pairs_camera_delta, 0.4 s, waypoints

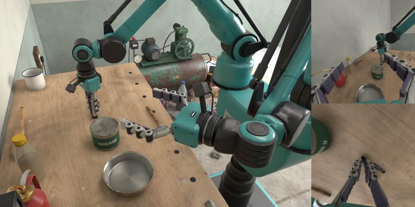R -247 27 951, -1 81 59, -69 -43 58, 10. L -39 7 547, -85 -26 46, 53 -53 66, 116. Camera 619, 1 -81 -59

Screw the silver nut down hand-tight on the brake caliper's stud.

R: position x=+0 y=+1 z=+0 rotation rx=+0.1 ry=-0.1 rz=-0.1 grip=+15 | L: position x=+0 y=+0 z=+0
